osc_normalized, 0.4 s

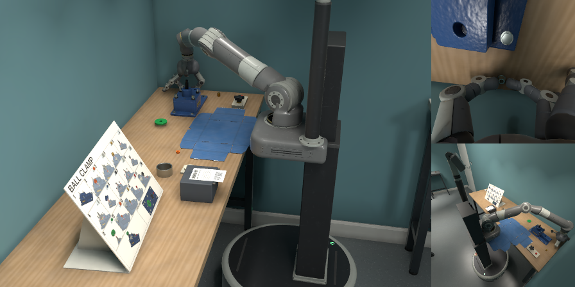R 597 -536 10, 2 -14 -99, 99 12 0, 13, tips 0 -20 158, 30 124 157, 0 16 160, -30 122 160. Base. Camera -110 1823 953, 21 -87 -45, -97 -23 -1

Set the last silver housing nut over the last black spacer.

[0.000, 0.000, 0.000, 0.000, 0.000, 0.000, 1.00, 0.000, 0.005, -0.003, 0.000, 0.000, 0.000, 0.000, -0.010, -0.005, 0.000, 0.000, 0.000, 0.000, 0.000, 0.000]
